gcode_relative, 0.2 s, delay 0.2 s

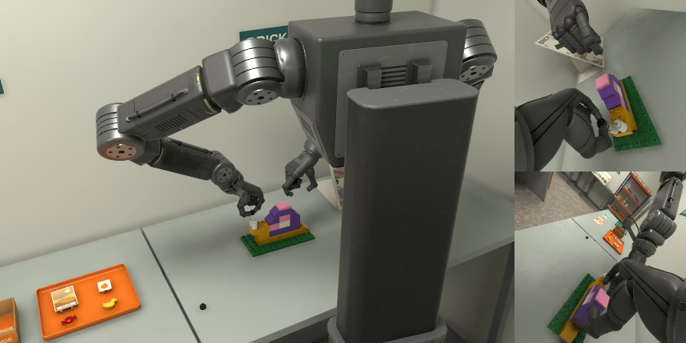R 322 42 152, 0 0 -100, -22 98 0, 28, tips 13 12 90, 13 67 91, 5 37 62, -8 34 55, -18 33 49. L 348 170 96, 1 0 -100, -51 86 0, 5, tips 14 -25 90, 15 -49 91, 5 -38 53, -9 -36 47, -18 -35 42. Base. Camera -761 405 817, 86 -20 -46, -24 -97 -3

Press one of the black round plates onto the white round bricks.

T1 G91 G1 X0.0 Y0.0 Z0.0 A0.0 B0.0 C0.0 S28.0
T2 G91 G1 X0.0 Y-0.4 Z-0.7 A0.0 B0.0 C0.0 S0.0
